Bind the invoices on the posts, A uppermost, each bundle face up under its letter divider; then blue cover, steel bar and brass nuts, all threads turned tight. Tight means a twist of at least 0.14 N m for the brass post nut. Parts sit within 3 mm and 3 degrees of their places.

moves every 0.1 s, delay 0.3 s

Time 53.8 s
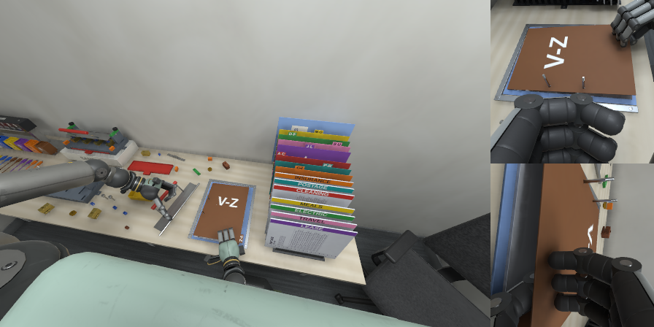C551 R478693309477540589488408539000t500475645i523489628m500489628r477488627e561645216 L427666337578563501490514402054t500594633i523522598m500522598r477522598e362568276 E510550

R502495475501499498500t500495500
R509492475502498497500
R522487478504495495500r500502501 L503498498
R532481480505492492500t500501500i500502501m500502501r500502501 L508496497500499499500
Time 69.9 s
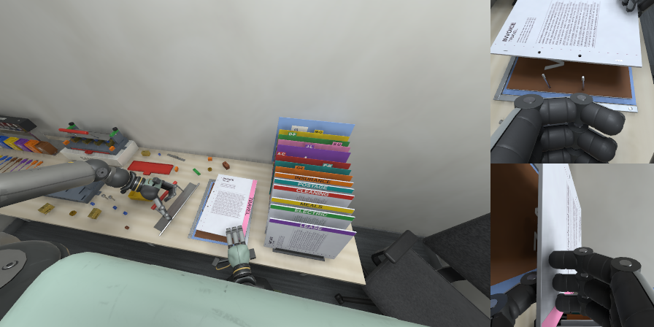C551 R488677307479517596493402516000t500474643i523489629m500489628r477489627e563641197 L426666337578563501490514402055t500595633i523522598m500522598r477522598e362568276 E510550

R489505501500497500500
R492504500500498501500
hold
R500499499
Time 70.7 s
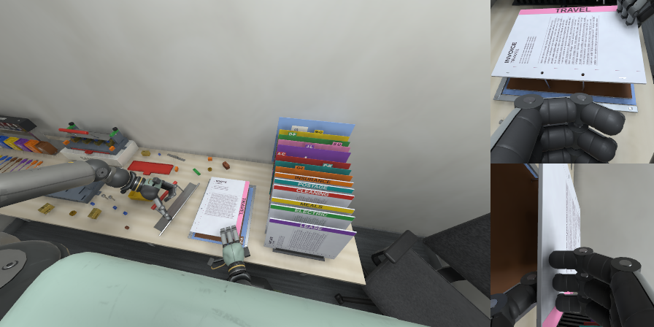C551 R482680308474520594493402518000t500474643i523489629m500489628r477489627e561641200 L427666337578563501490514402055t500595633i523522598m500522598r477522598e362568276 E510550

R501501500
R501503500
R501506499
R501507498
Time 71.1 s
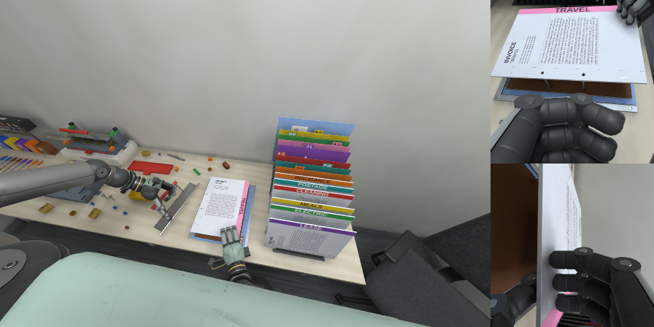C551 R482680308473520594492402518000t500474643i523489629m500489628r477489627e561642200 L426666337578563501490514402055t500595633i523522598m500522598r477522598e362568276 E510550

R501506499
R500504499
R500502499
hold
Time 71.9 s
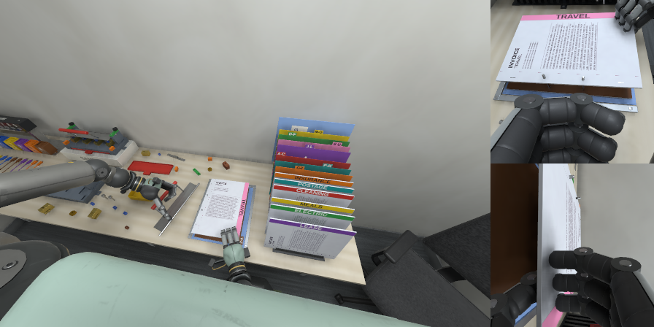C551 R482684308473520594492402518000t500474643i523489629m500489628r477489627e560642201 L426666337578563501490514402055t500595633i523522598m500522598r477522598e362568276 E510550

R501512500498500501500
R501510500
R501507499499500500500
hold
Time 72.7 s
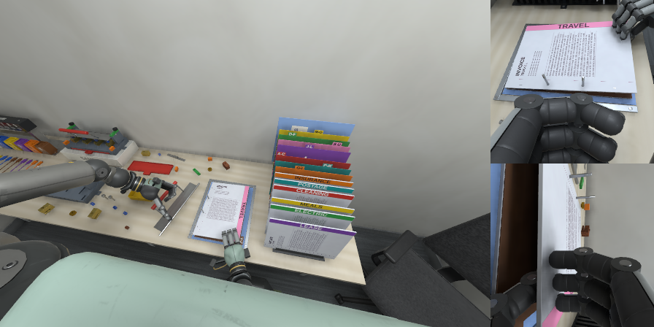C551 R482691308473523593493403522000t500474643i523489629m500489628r477489627e559642202 L427666337578563501490514402055t500595633i523522598m500522598r477522598e362568276 E510550

hold
Rt500517494i500498498m500499499r500499500
Rt500501500i500499500m500499500r500499500
Rt500499500i500501500m500501500r500501500
hold
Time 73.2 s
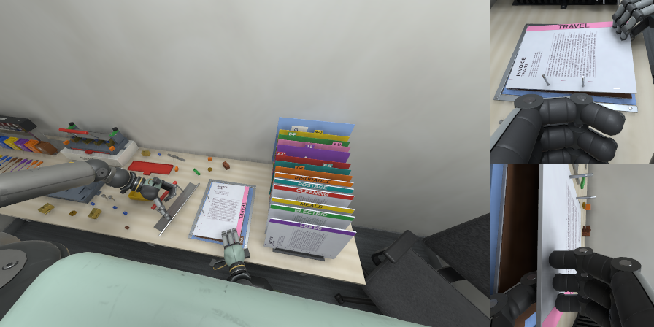C551 R482691308473524593493403523000t500474643i523489629m500489628r477489627e559642202 L426666337578563501490514402055t500595633i523522598m500522598r477522598e362568276 E510550

R500500495t500499499i500501500m500501500r500501500
R499500491i500503502m500503502r500503502
R498499483t500498500i500513508m500512508r500512509
R498498477t500498501i500513509m500511508
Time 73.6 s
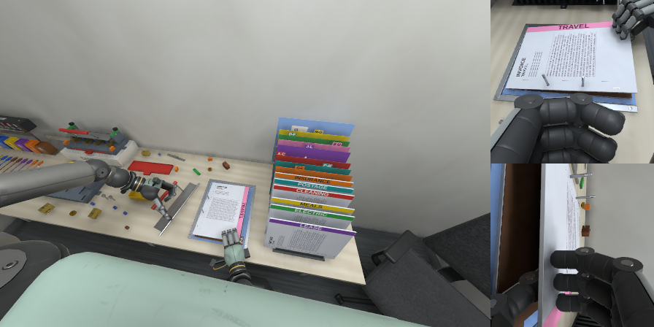C551 R482691308473523593493403522000t500473644i523491630m500490628r477490627e559642203 L426666337578563501490514402055t500595633i523522598m500522598r477522598e362568276 E510550

R503494475501499499500i500508505
R510491475502497496500i500502501
R523486477504494493500 L502498499
R535481480506492490500t500501499 L504497499500499500500
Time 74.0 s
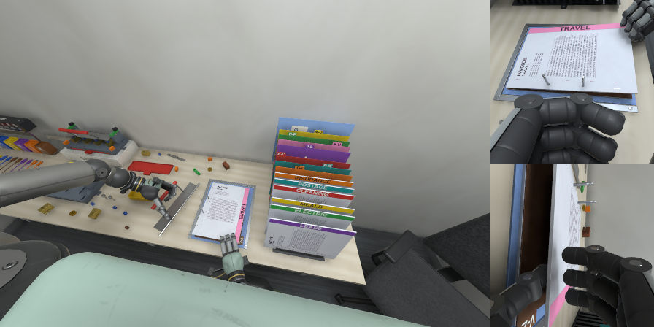C551 R481691300473523593493403522013t500469644i523502637m500500635r477500635e559641198 L427666337578563501490514402055t500595633i523522598m500522598r477522598e362568276 E510550

R542477482507491488500t500501500i500510505m500511506r500510506 L512494496501498499500
R544476482508490488500t500501500i500516507m500516508r500516509 L521489493502497498500
R545478483508489488500t500502500i500517507m500517507r500517508e563476503 L530484489502496496500
R547480485508490487500i500512504m500512504r500512505e562472507 L539480487502495495500
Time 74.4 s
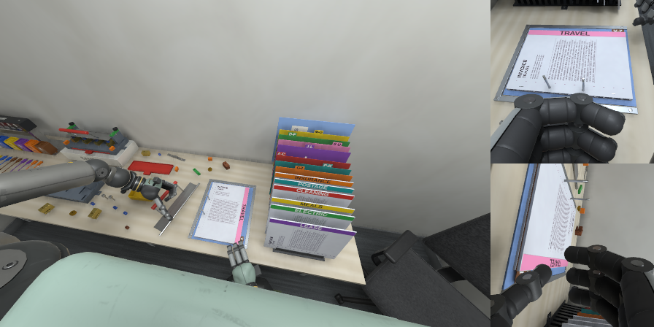C551 R492684291466521592478403514015t500469644i523503637m500502637r477502636e574638193 L428665337578563502491514401055t500595633i523522598m500522598r477522598e362568276 E510550

R549484488508490487500t500503501i500507503m500508503r500508503 L543479491503495495500
R550487490507490488500i500504502 L542481498503495495500
R552489490507490488500t500503500i500503501 L540487511503495496500
R552490491508490488500 L539493523502496496500
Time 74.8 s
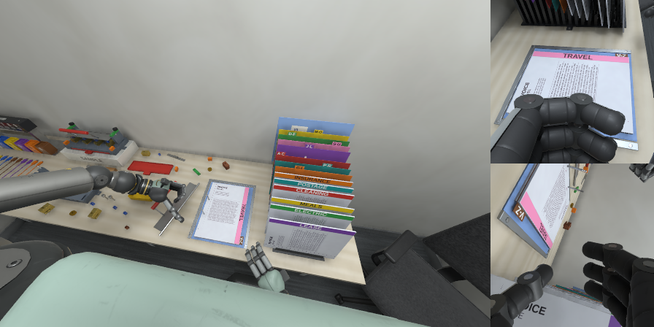C551 R512674284456519588459409499032t500471644i523520645m500520645r477520645e602627194 L442658333581558508498518402055t500595633i523522598m500522598r477522598e360566271 E510550

R552491491508490488500m500501500r500501500 L537498531502497496500e514515530
R552491491507491488500t500501500 L535500536502496497500e517515533
R552490491507491488500 L535500538502496497500
R552490491507490488500 L535500537502496497500
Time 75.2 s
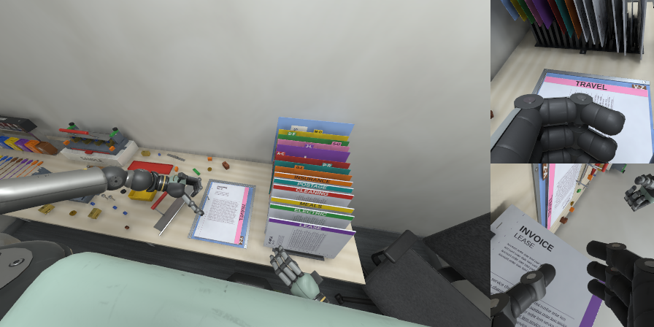C551 R534670280446519582444419482032t500473645i523524647m500523647r477523646e624609197 L459653340584552516505521402055t500595633i523522598m500522598r477522598e361569276 E510550

R551490490507490488500 L534499536502496497500
R551491490508490488500 L534500536503497497500
R550492493508490488500 L534500536503497497500
R551492496507490487500 L535500537502496497500e530515528
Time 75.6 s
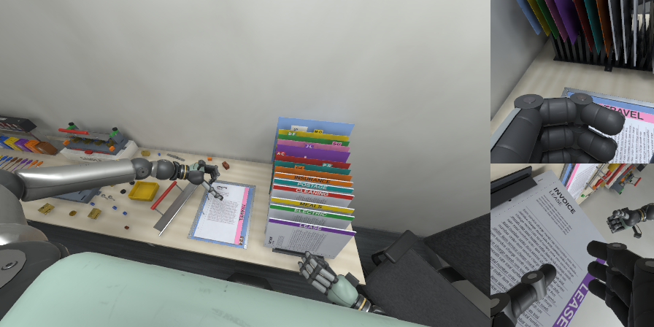C551 R557665276438522575434434465032t500474645i523524647m500524647r477524646e637587202 L475653357585548521511523403055t500595633i523522598m500522598r477522598e370576289 E510550

R551494502507491487500 L534500537502496497500e532513527
R550496506507491487500 L534499536502496497500
R550498509507490487500 L534499536502496497500
R550498511508489488500 L534500536502496497500
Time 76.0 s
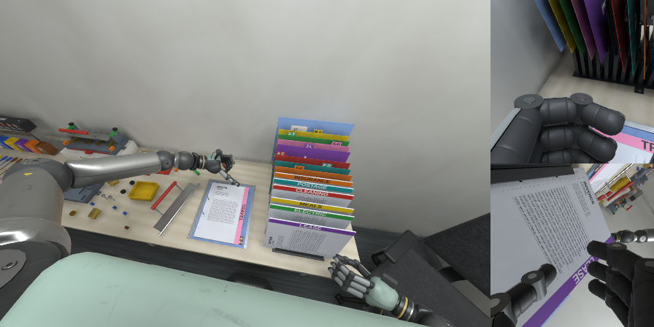C551 R579662273432527568429452448032t500474645i523524647m500524647r477524646e643568208 L490654374586543527517525405055t500595633i523522598m500522598r477522598e382584302 E510550

R547497514507490488500 L534500534502496497500
R542495519506492489500 L533501529502496497500
R531492529505493491500 L530504519502496497500e533512510
R520490538504495493500 L526506509502496497500e526512505
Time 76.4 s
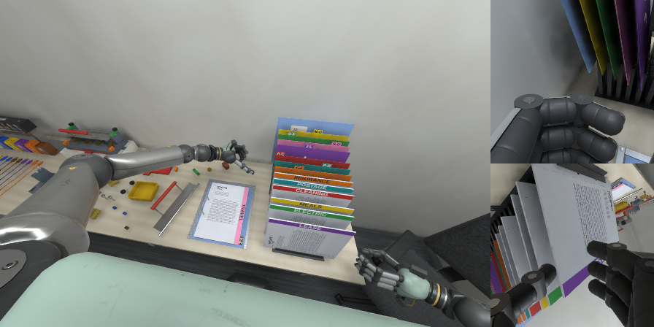C551 R601662278427533560431472433032t500474645i523524647m500524647r477524646e644561210 L505654390587538532523526406055t500595633i523522598m500522598r477522598e397591311 E510550

R511487545503496495500 L518505501502497497500e517511501
R507486548502497495500 L510504498502498498500
R506486549502498495500 L503501498
R507486549502498496500
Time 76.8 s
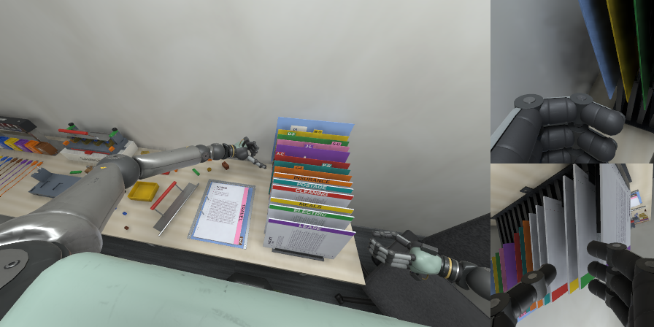C551 R614658292426538556436485425032t500474645i523524647m500524647r477524646e643560212 L518656398587533538529527408055t500595633i523522598m500522598r477522598e411596316 E510550

R507486547501497496500
R506488543501497496500
R505488543501497496500
R504488543501498496500
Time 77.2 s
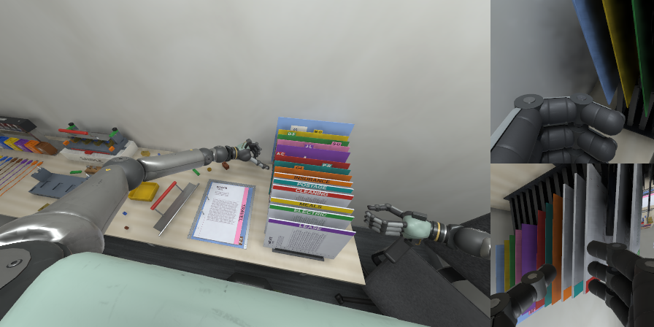C551 R618652314426541554438492422032t500474645i523524647m500524647r477524646e643569214 L520657397586532539531528409055t500595633i523522598m500522598r477522598e413598316 E510550

R504486546501498496500
R502485547501498497500
R499484548501498498500
R497485546
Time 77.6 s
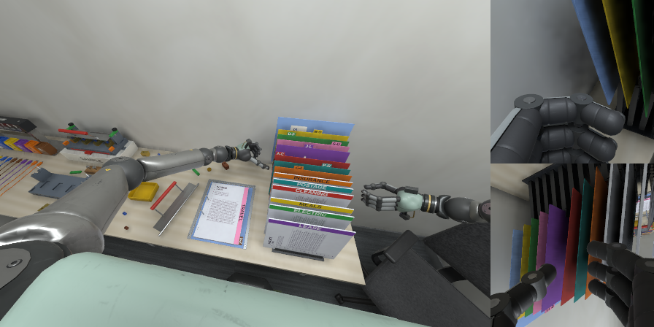C551 R621647334427544552441497419032t500474645i523524647m500524647r477524646e641581228 L520657397586532539531528409055t500595633i523522598m500522598r477522598e413598316 E510550

R496486539
R497489526
R498493514
hold
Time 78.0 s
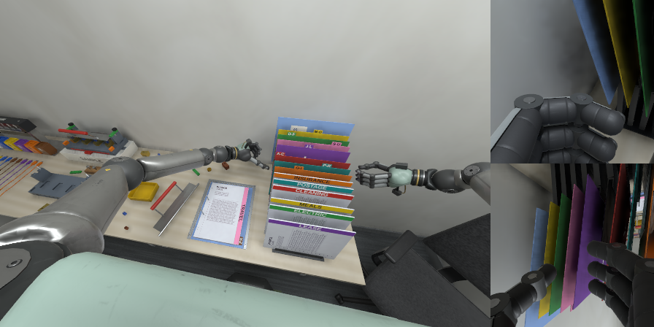C551 R621642354426544551443499418032t500474645i523524647m500524647r477524646e636582251 L520657397586532539531528409055t500595633i523522598m500522598r477522598e413598315 E510550

R498499499
hold
hold
hold
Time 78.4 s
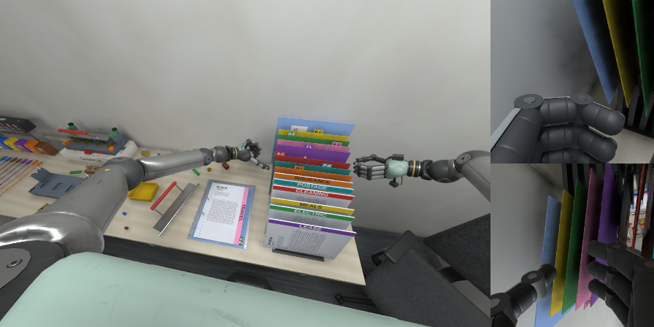C551 R621640360426545551443499418032t500474645i523524647m500524647r477524646e632579261 L520657397586532539531528409055t500595633i523522598m500522598r477522598e413598315 E510550

hold
R496499498 L498499500
R495499498 L497499500
hold
hold
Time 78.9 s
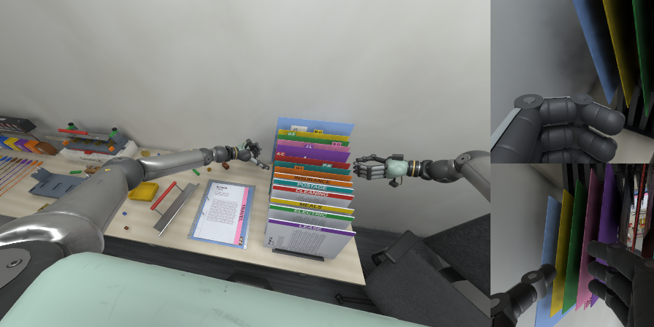C551 R621640360426545551443499418032t500474645i523524647m500524647r477524646e632580261 L520657397586532539531528409055t500595633i523522598m500522598r477522598e413598315 E510550

hold
Rt500483501i500490501m500491501r500491501
Rt500483500i500483494m500483494r500483494
Ri500483494m500483494r500483494
Ri500484493m500484493r500484493
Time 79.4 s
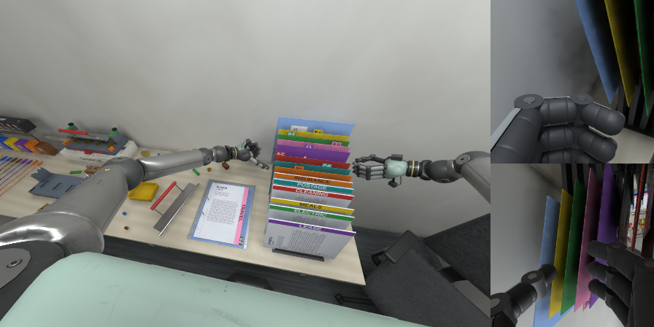C551 R620640360426545551443499418032t500474645i523524647m500524647r477524646e633580260 L520657397586532539531528409055t500595633i523522598m500522598r477522598e413598315 E510550

Ri500485492m500485492r500485492
Ri500485491m500485491r500485491
Ri500487491m500487491r500487491
Ri500491492m500491492r500491492
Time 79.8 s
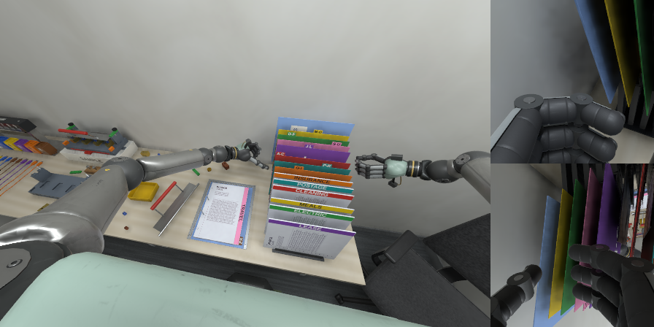C551 R620640360426545551443499418028t500458645i523504641m500504640r477504640e633580260 L520657397586532539531528409055t500595633i523522598m500522598r477522598e413598315 E510550

Ri500494493m500494493r500494493
hold
hold
R495498499 L500498497501498500500
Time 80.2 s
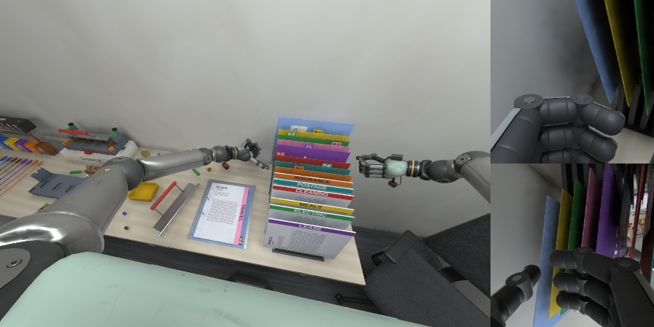C551 R620640360426545551443499418014t500458645i523489630m500489630r477489630e633580260 L520657397586532539531528409055t500595633i523522598m500522598r477522598e413598315 E510550

R491498500 L502497496501496500500
R487499500 L506497495502495501500
R484498501 L510497494503495501500
R483499501 L515497493503495500500
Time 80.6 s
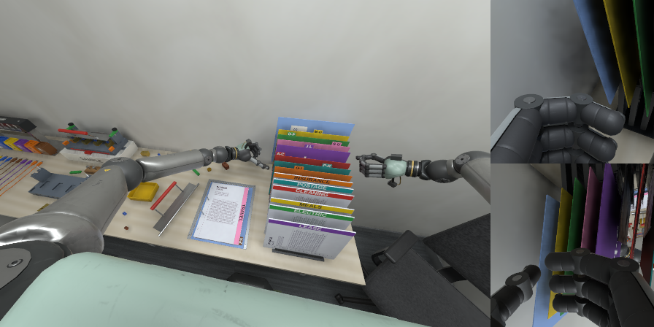C551 R619640360426545551443499418012t500458645i523487627m500487626r477487626e633580260 L520656396586531541533529410055t500595633i523522598m500522598r477522598e413598315 E510550

R483499501 L518497493502496500500
R484499501 L520498493501497500500
R486499501 L519498494502498500500t500499501e514503503
R490499501 L513498495
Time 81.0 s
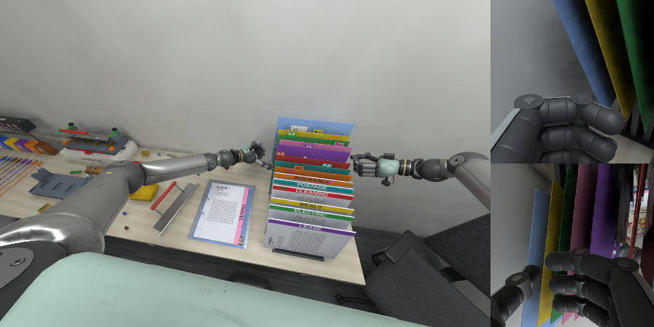C551 R613640361426545551443499418012t500458645i523487627m500487626r477487626e633583257 L526656395582531548539532414055t500595633i523522598m500522598r477522598e413601314 E510550

R492498500 L508498497501499500500t500498501
R495498499 L503499498500499500500t500499500
hold
Lt500500499
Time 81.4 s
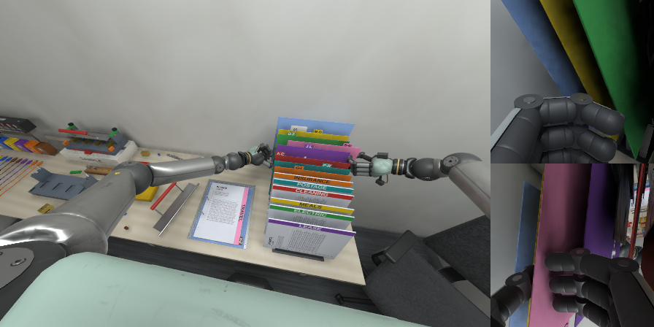C551 R608640362426545551443499418012t500458645i523487627m500487626r477487626e633585255 L533655393581530551541534415055t500594633i523522598m500522598r477522598e417602315 E510550

hold
Lt500501500
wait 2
Rt500519500
Rt500521500
Rt500526496
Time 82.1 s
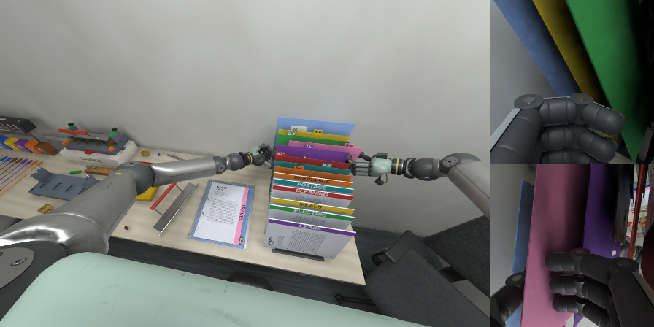C551 R607640362426545551443499418012t500458645i523487627m500487626r477487626e633585255 L534655392580530551541534415055t500594633i523522598m500522598r477522598e418602315 E510550

Rt500525494
Rt500526491
Rt500527489i500498499m500498499 Lt500499500
Rt500528487i500496498m500496498r500496499
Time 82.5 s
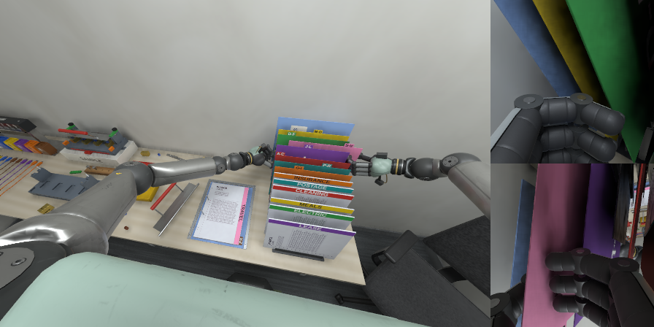C551 R607640362426545551443499418000t500475645i523487627m500488627r477487626e633585255 L534655392580530551541534415055t500594633i523522598m500522598r477522598e418602315 E510550

Ri500494497m500494497r500494498 Lt500499500
Ri500492495m500491496r500492497
Ri500490495 Lt500498501
Lt500498502
Lt500497503
L498499500t500496504
R499496500i500498498m500498498r500498498 L493499501t500495504
R499491501500500500500i500497497m500497497r500497498 L486499502
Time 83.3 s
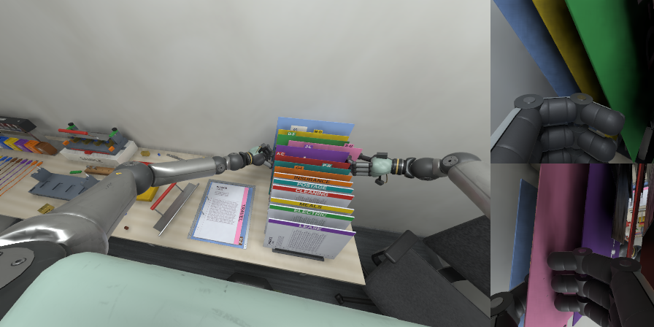C551 R607640362426545550443499418000t500478645i523488627m500488627r477488627e633585255 L534655392580530551541534415053t500593633i523522598m500522598r477522598e418602315 E510550

R500482502500498500500i500496496m500495496r500496497 L475499503t500501499
R499474503499497500500i500493495m500493495r500493496 L464499503t500504497
R499465505499498501500i500490494m500490494r500490494 L459499497499501501500t500505496e473490494
R500458506500499502500i500491496m500490495r500490495 L458499488499502501500t500504497e469487492
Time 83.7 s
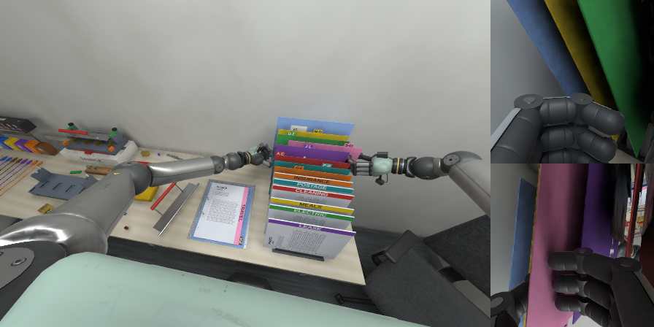C551 R607638362425545549444498417000t500479644i523489627m500490627r477490627e633584256 L531655393580530551541534415049t500589637i523522598m500522598r477522598e416602314 E510550

R501451508 L460498477498504502500
R501449509500500501500 L462498469497505503500
R501446510500501502500 L462497465497505503500
R500447510501501502500 L462498463497505503500
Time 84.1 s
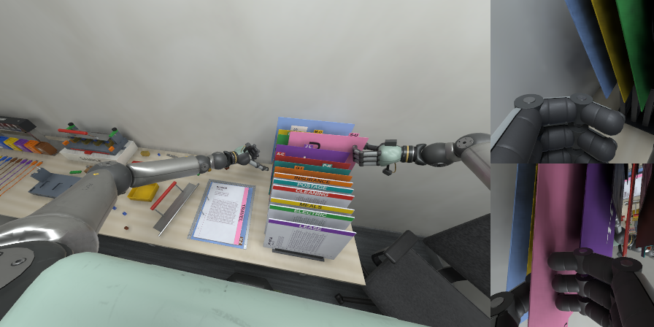C551 R608624364423544546447496415000t500478645i523489627m500489627r477489628e634577260 L515655392581531550540534415053t500593634i523522598m500522598r477522598e404598311 E510550

R499448510e496471513 L462498463497505503500e468481481
R498450508500501502500e496470508 L462498464497506503500
R491457503500502503500e500483500 L463498464497506503500
R481467497499502503500e504499491 L463498463497505503500
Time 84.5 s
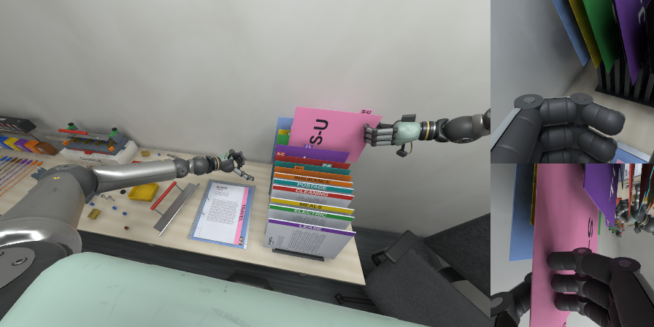C551 R609602369422542546447495415000t500477645i523488627m500488628r477488628e633566265 L498654377582538543532532411054t500594634i523522598m500522598r477522598e387591302 E510550

R469480489498503504500 L463498463497505504500
R460490483497505505500 L464498464497506504500
R455492479497506506500 L464496464497506503500
R451495477497506507500 L463498463497505503500
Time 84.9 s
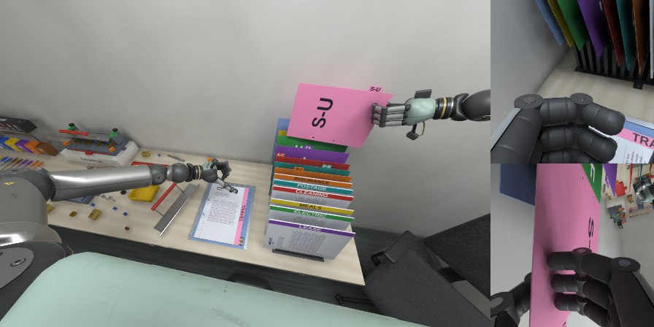C551 R605584371422540548445493417000t500477645i523488627m500488628r477488628e634559264 L482655361583543535524529407054t500594633i523522598m500522598r477522598e374582292 E510550

R449496477497505507500 L463498463497505503500
R450497478496505506500 L463499465497506503500
R452503480495506507500 L462502471497506503500
R454510481495507508500 L461505478496506504500
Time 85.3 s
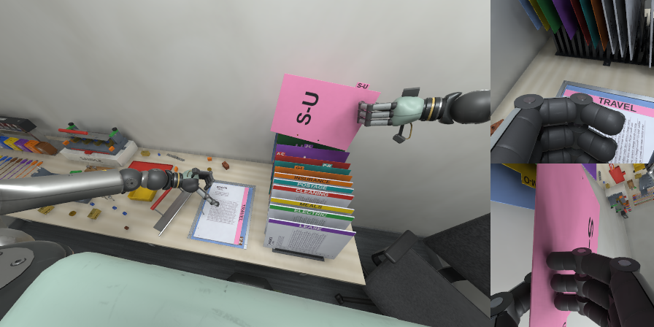C551 R586580364423537552439485422000t500477645i523488627m500488628r477488628e639570250 L466653345583550526515526405054t500594633i523522598m500522598r477522598e363573279 E510550

R458520483494509510500 L460511490496507505500
R459528484493510511500 L458517502496508505500
R460531485493510511500 L459519509496507504500
R460532485493511511500 L461519512496507504500
